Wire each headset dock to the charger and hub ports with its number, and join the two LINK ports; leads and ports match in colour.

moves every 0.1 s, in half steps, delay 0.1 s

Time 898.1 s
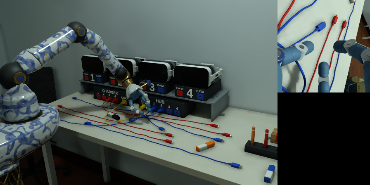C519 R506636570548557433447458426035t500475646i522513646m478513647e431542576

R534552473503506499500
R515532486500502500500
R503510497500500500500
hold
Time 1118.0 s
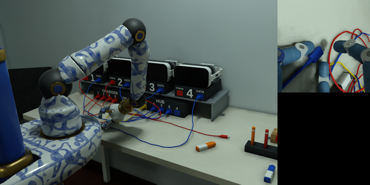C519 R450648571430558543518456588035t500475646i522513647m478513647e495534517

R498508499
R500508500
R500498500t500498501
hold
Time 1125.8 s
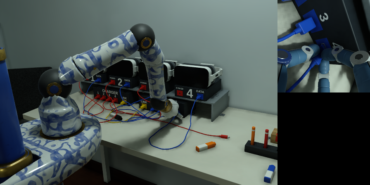C519 R538646583540554574589458482007t500485646i503502639m486508646e501537505

R498502512500526500500i495497497m514486490
R499502510500516500500i497498498
R501502509t500513494m517488490
hold
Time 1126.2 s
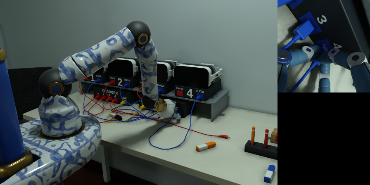C519 R538646583548555568587459472006t500486645i499499637m487509645e498535511

hold
hold
R506500508t500515492i496497498m520485487
R505500510t500517491i494496496m522484485
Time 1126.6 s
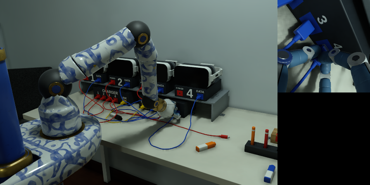C519 R538646583549555568587459472005t500486645i499500637m487510646e498535511

R506500513m523484484
R508500513
R508500513501500498500t500517490i494496495
R506502513
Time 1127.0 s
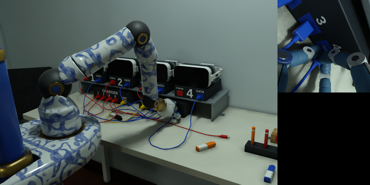C519 R538646584549555568586458472005t500487645i498500637m488511645e498535512

hold
hold
hold
R506502508
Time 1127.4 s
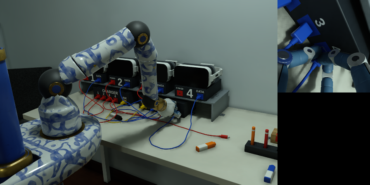C519 R538646584549555568586458471004t500488644i497500636m493512644e498536512

R507502511
R507502511
hold
R504502506
R501502503t500516492i496496498m517483486
Rt500510495i502499502m512486491
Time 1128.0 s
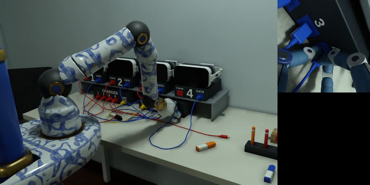C519 R538646585549555568586458471004t500488644i497500636m493513644e498535512

Rt500499500i513506507m499493498
Rt500491502i521510510m490499502
Rt500490502i521511509m488500502
Rt500490502m486500503
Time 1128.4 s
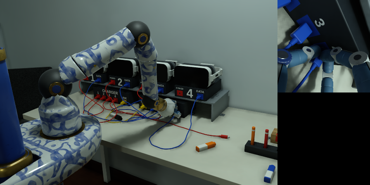C519 R539646585549554568586458471012t500483645i508505643m491512644e498536512

Rt500496501i512507504m488501502
Ri513507505m494499501
Rt500501500i515508505m500499500
R502498501i516509505
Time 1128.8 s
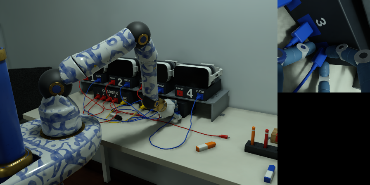C519 R538646584549554568586458471024t500477647i511506643m478512647e498536512

R501496496i518510506m503499500
R499494491i518510506
R491490482t500499500i519511505m500501500
R479476468m499500500
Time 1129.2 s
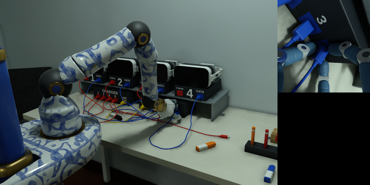C519 R538646583549554568586458471029t500478646i519511647m481511647e498535511

R468464456500502500500
R463452446500512500500i496498499
R468444443497524501500i490494498
R479434447497532501500i489494498
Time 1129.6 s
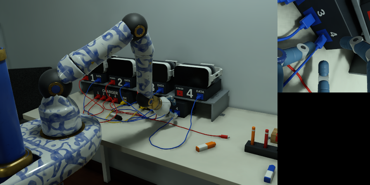C519 R531637572553554565584458466038t500477646i530517649m480511647e492522507

R494428454498536499500
R518428458500536500500i496498499
R538436460499536502500
R553450454497536501500
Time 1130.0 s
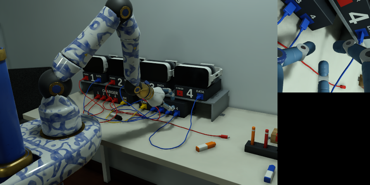C519 R533622562567555549573459446031t500477646i521512647m480511647e479508506

R559466448498536499500
R564482445500536500500
R569492443499536502500
R569498443499536502500
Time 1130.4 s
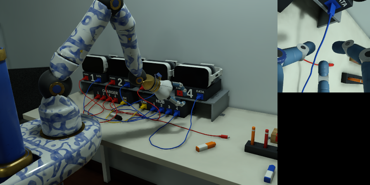C519 R547615550578556530557459429031t500477646i520512647m480511647e476506505

R569502445498536499500
R566512446498536499500
R561526448499536502500
R550550457499536502500
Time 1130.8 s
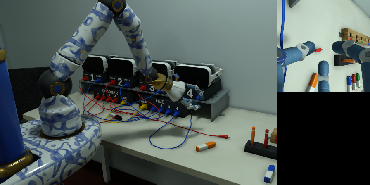C519 R562617537582556508536459416031t500477646i520512647m480511647e480510509

R532570473500536500500
R518584485500536500500
R509588492497534501500
R512578495497528501500
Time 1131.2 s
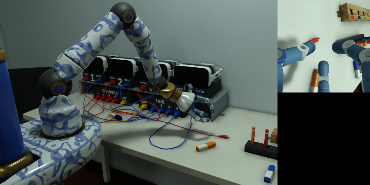C519 R568632531581557486513459410031t500477646i520512647m480511647e489525519

R516562495500518500500e527562521
R512534495500508500500e518536504
hold
hold
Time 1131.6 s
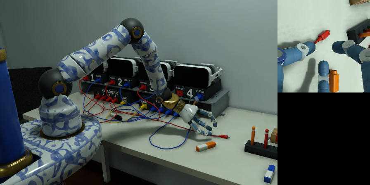C519 R571643530578557477503459409031t500477646i520512647m480511647e492534521

hold
R522502497500502500500
R545504491
R552508490500502500500
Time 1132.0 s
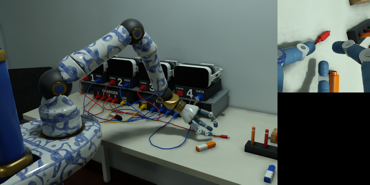C519 R574643529578557476502459409031t500477646i520512647m480511647e494536521

R547510490
R534516492
R521516494
R509510497
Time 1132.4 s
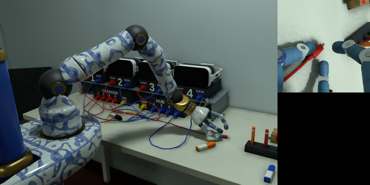C519 R583646527578557475501459409031t500477646i520512647m480511647e497541520

hold
hold
hold
R500504500
R500508500
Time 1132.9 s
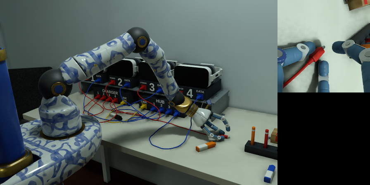C519 R583647527578557475501459409031t500477646i520512647m480511647e497542520

R500508500
R500508500
R500500500
hold
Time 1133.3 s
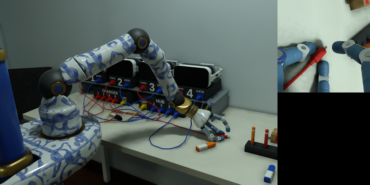C519 R583648527579557476501459409030t500478646i520512647m480512647e497543520

Rt500498501
hold
Rt500498501
hold
Rt500503501i496498500m504498500
R500504500t500509500i491495500m509495500
R500508500t500502499i497498499m503499499
